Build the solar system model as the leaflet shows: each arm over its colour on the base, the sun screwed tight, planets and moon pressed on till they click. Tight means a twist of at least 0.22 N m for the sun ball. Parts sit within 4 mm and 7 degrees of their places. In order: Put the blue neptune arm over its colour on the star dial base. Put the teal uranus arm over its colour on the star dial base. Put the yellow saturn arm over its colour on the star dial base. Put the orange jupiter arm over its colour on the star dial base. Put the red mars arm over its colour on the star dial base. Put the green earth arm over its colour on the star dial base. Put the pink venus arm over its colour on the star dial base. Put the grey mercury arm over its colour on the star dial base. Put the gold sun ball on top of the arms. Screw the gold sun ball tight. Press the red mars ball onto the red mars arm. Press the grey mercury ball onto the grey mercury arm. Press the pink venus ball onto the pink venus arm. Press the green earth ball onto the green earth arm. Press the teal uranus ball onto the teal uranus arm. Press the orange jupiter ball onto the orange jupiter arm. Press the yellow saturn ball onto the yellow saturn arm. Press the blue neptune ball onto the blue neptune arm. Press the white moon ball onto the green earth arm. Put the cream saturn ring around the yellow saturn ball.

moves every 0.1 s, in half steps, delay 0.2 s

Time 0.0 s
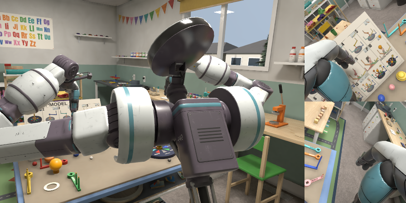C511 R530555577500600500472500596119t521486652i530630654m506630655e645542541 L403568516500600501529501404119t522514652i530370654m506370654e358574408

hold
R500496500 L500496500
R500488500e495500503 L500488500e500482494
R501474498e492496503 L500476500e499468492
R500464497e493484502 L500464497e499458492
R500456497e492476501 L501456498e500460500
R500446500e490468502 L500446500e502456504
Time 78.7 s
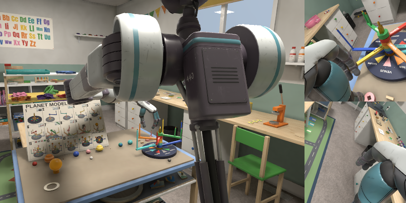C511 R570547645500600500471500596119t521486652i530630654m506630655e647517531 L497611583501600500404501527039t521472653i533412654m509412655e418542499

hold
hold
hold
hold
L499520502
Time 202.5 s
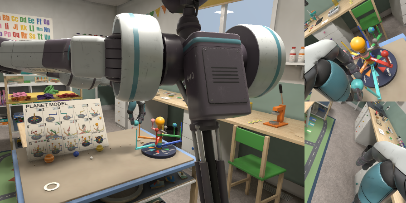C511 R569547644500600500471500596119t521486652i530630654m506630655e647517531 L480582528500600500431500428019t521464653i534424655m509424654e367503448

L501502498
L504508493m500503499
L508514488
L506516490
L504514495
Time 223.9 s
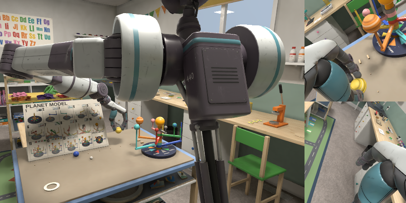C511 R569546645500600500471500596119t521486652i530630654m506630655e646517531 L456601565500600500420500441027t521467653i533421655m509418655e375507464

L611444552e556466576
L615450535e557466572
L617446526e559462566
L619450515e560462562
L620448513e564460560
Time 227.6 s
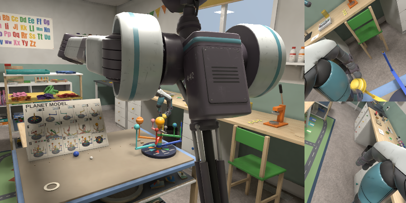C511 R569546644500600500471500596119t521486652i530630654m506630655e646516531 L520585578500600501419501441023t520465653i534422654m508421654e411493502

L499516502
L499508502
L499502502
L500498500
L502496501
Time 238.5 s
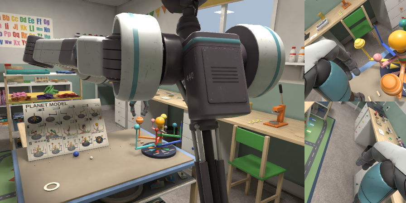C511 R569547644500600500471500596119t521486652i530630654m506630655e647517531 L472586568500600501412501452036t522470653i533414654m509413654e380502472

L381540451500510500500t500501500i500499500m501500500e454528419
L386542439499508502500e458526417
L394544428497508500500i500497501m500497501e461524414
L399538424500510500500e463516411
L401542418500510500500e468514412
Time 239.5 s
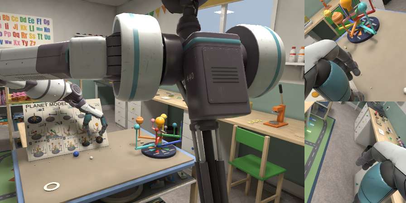C511 R569546644500600500471500596119t521486652i530630654m506630655e647517531 L417607534500600501406501467038t521471653i534413655m509413654e361513427

L441524452
L467516471497504500500
L486506488
hold
hold
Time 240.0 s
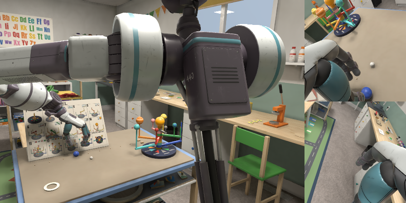C511 R569546644500600500471500596119t521486652i530630654m506630655e647517531 L402614520501600500404501472038t521471653i533413655m509413654e360514416

hold
hold
hold
hold
L499518502
L499536502
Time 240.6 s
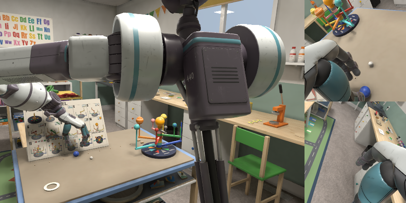C511 R569547644500600500471500596119t521486652i530630654m506630655e647517531 L402614520500600500404500472038t521471653i533413655m509413654e360514417

L497546500
L499542502
L499536502e502508513
L500528500e502504510
L500514500
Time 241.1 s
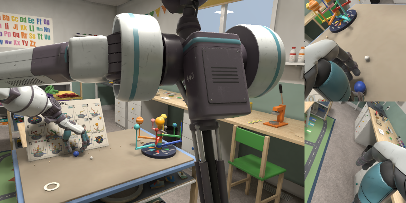C511 R569547644500600500471500596119t521486652i530630654m506630655e646517531 L401625520500600500404500472038t521471653i533413655m509413654e361517420

hold
hold
Lt500498500i500502500m500502500
Lt500495500i500505500m500505500
Li500505500
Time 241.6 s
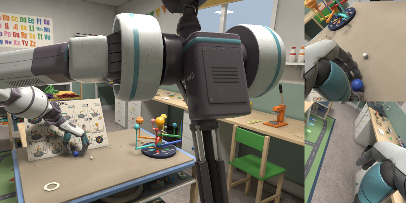C511 R569547644500600500471500596119t521486652i530630654m506630655e647517531 L401626520500600500404500472036t521470653i533414655m509414654e361518421

Lt500496500i500505500m500505500
Lt500497500i500505500m500505500
Lt500497500i500505500m500505500
Lt500497500i500505500m500505500
Lt500496500i500505500m500505500
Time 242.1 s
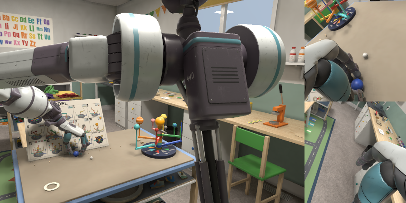C511 R569547644500600500471500596119t521486652i530630654m506630655e647517531 L401626520500600500404500472023t522465653i534422655m509422654e361518421

Lt500501500i500501500m500505500
Lt500499500i500502500m500501500
Lt500495499i500503499m500501499
Lt501491498i499505498m500502498
Lt500492498i499504498
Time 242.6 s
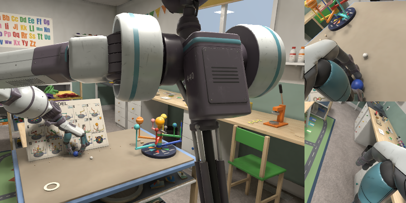C511 R569547644500600500471500596119t521486652i530630654m506630655e647517531 L401626520500600500404500472020t522465653i534424655m509425655e361518421

Li499504499m500503499
hold
Li499505499
Lt501493499m500504499
L500498500
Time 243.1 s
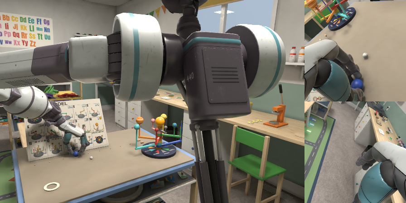C511 R569547644500600500471500596119t521486652i530630654m506630655e647517531 L401626520500600500404500472019t521464653i534424655m509425654e361518421

L500482500
L500458500
L500422500
L501394498e492462469
L501374498t501492498e492454467
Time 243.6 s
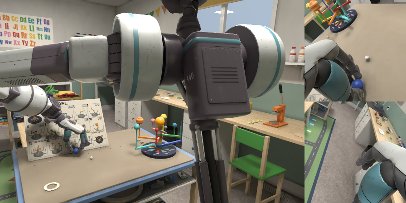C511 R569547645500600500471500596119t521486652i530630654m506630655e647517531 L401614520500600500404500472019t521464653i534424655m509425655e360515418

L507368501t501491498e495462472
L528372511500504500500t501490497i499506498m500504498e498468490
L557390520498506499500e500472516
L593426532497510500500e504484548
L618456540497512500500e509492573
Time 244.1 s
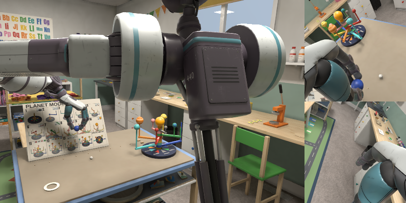C511 R569547644500600500471500596119t521486652i530630654m506630655e646517531 L409583523500600501403500475018t522464653i533425655m509426654e359505413

L630472545498514499500e514494588
L628478544498514499500e519494595
L630478542500514500500e525492600
L630478542501512498500e531494603
L630478542501512498500e535494601
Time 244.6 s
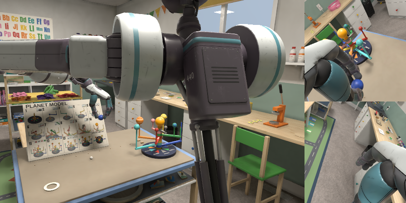C511 R569547645500600500471500596119t521486652i530630654m506630655e646516531 L439576533499600499401499486018t522464653i533425655m509426654e363503436

L630482542501514498500e542494604
L628486544501514498500e553494611
L630490545501514498500e558496607
L631494544501512498500e565498606
L631498544501512498500e575500606
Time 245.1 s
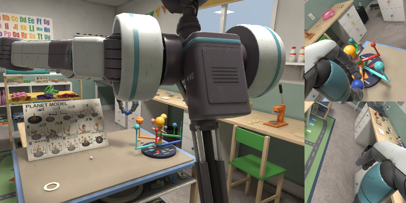C511 R569547644500600500471500596119t521486652i530630654m506630655e646517531 L477572546500600500400500499018t522464653i533425655m509426654e376501465

L630504542500514500500e582504604
L630506545503514500500e589508599
L630510545503514500500e594510593
L630510545501512498500e601510589
L630510542501512498500e607514584
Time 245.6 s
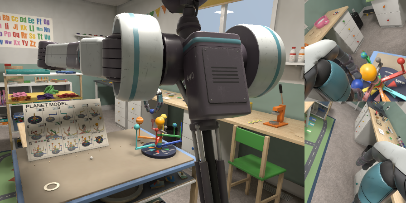C511 R569547645500600500471500596119t521486652i530630654m506630655e646516531 L508573557500600499401500510018t522464653i533425655m509426654e398502492

L630512542503514500500e611516576
L624518543503514500500e615520569
L614526539501512498500e609524557
L583532529
L547536516503504500500
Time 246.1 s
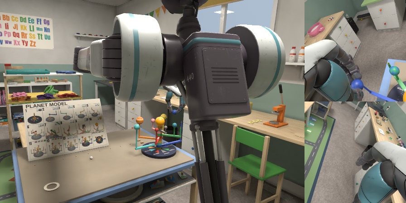C511 R569547644500600500471500596119t521486652i530630654m506630655e647517531 L541577567500600499402500522018t522464653i533425655m509426654e428507512

L515526507
hold
hold
hold
L498510493
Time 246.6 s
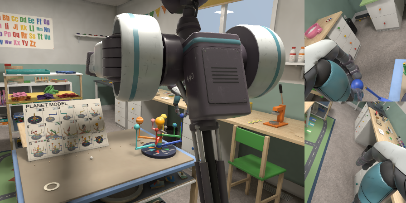C511 R569546644500600500471500596119t521486652i530630654m506630655e646517531 L547582570500600500403500524018t522464653i533425655m509425654e434510514

L495518488
L493522489
L495516493t502490498i500505499
L500514497
L500510500
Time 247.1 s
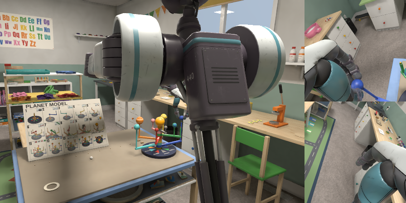C511 R569547644500600500471500596119t521486652i530630654m506630655e647517531 L547586568500600500403500524018t522464653i534424655m509425654e433512513

Le502498501
L500502500
L500500500
hold
hold
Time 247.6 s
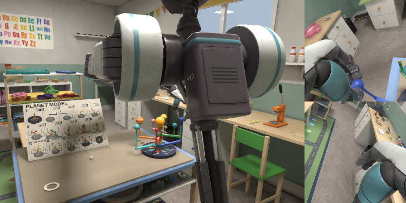C511 R569547644500600500471500596119t521486652i530630654m506630655e647517531 L547587568500600500403500524018t522463653i534424655m509425654e433513514

hold
Lt501483495i498509497m499508497
Lt503474491i497514495m499512495
L500506500t503471490i497515495m499513494
L500514500t503471490i497515495m499513494
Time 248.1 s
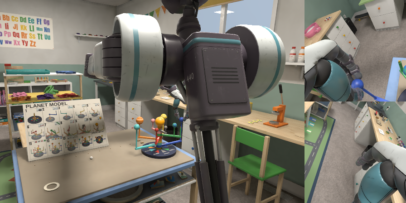C511 R569547644500600500471500596119t521486652i530630654m506630655e647517531 L547587568500600500403500524016t522462653i534425655m509426654e433513514

L500518500
L500524500
hold
hold
L500516500
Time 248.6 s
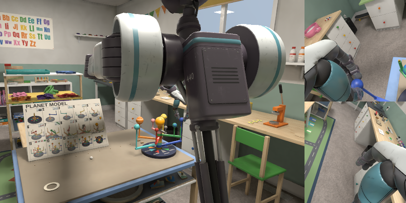C511 R569546644500600500471500596119t521486652i530630654m506630655e646517531 L547588568500600501403500524016t522462653i534425655m509426654e433514513

L500508500
L500502500
L500496500e500492500
L500496500e500490500
hold
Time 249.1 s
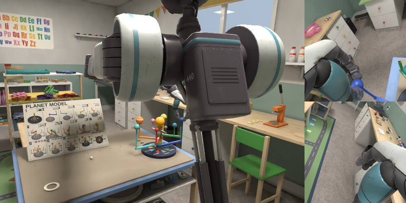C511 R569547645500600500471500596119t521486652i530630654m506630655e647517531 L547587568500600500403500524016t522462653i534425655m509426654e433513514

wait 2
Lt502478493i498512496m499510496
Lt500493498i499504499m500504499
Lt500501500i500499500m500499500
hold
Li500499500
Lt500500499i500499500m500499500
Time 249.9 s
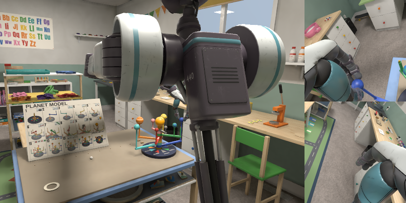C511 R569547644500600500471500596119t521486652i530630654m506630655e647517531 L547587568500600500403500524020t522464653i534423655m509425655e433513514

Lt500502500i500497500m500497500
Lt500506500i499492500m500491500
Lt500508500i500492499m500490499
Lt500505500m500493500
Lt499501500
hold
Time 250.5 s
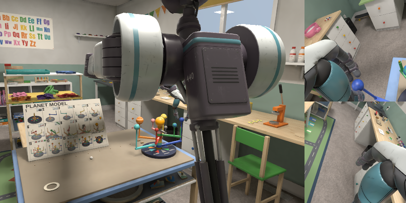C511 R569547644500600500471500596119t521486652i530630654m506630655e647517531 L547587568500600500403500524037t522471653i534414654m509414654e433512514

L500498500
L500480500t500499500
L500460500
L500436500e494462500
L498424499e494454500
L500430500e497460500
